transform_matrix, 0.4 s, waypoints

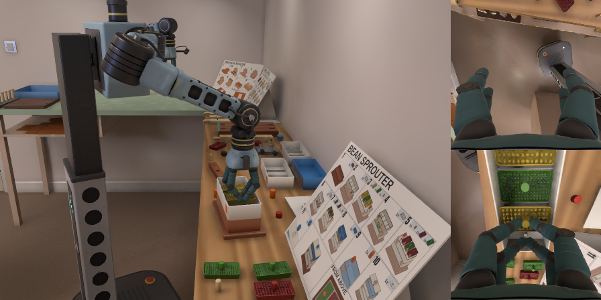R 211 -537 103, 0 0 -100, 95 -32 0, 8, tips 19 -12 131, 19 12 131, -19 6 131, -19 -6 131. L 342 308 302, 0 0 -100, -34 -94 0, 112, tips 19 66 131, 19 -66 131, -19 -66 131, -19 66 131. Base. Camera -278 -1313 543, 46 82 -32, 87 -49 1
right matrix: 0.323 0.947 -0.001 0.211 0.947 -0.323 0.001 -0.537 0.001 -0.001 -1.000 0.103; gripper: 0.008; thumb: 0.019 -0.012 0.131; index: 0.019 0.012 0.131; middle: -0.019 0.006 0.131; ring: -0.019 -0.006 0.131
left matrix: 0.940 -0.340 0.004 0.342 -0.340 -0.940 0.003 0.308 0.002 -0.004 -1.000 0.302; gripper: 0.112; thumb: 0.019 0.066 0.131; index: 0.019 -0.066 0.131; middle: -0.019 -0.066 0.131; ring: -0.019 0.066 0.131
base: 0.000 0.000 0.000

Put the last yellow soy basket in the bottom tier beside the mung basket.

right matrix: 0.322 0.947 0.001 0.211 0.947 -0.322 -0.001 -0.537 0.000 0.001 -1.000 0.088; gripper: 0.000; thumb: 0.019 -0.006 0.128; index: 0.019 0.002 0.127; middle: -0.019 -0.006 0.126; ring: -0.019 0.005 0.125
left matrix: 0.940 -0.340 0.003 0.342 -0.340 -0.940 0.002 0.308 0.002 -0.003 -1.000 0.302
